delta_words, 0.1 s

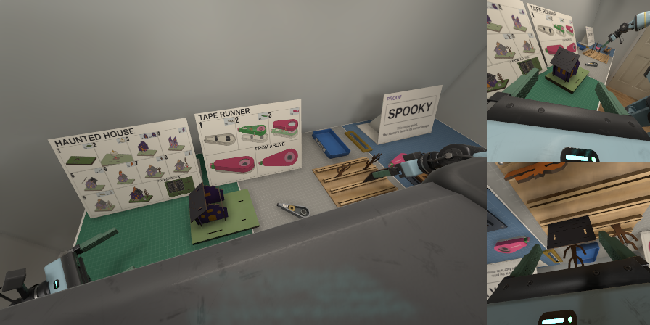R 555 526 403, -12 88 46, -96 1 -27, 109. L -302 464 110, 72 14 68, 69 1 -73, 109. Base. Camera 624, 0 76 65, 100 0 0

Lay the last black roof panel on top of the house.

R left 1 down 6 away 3 tipaway 0 open 1 L right 0 B500500500
